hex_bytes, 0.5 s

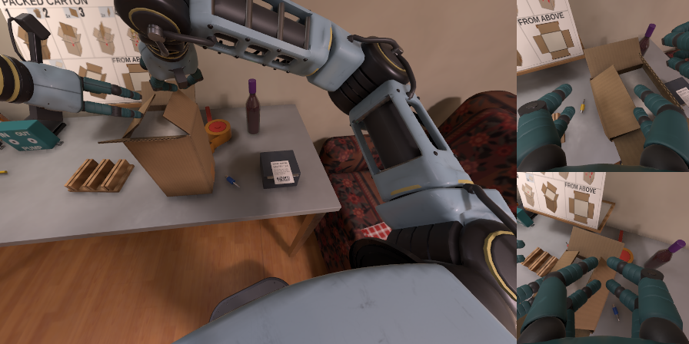R -181 167 392, -36 65 66, 88 -1 48, 10, tips 19 -14 129, 19 13 129, -19 12 129, -19 -10 128. L -308 197 346, 19 64 74, 97 0 -25, 84, tips 19 50 131, 19 -50 131, -19 -50 131, -19 54 131. Base. Head -23 52. Camera 509, 0 79 62, 100 0 0

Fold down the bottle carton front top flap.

BA49CDC53B55810541D2E8007838368008BD84A8008BF84A80072D85C85CB5B8707EF7F880E3EF8008008008008008008008008008007A980F800800800800800
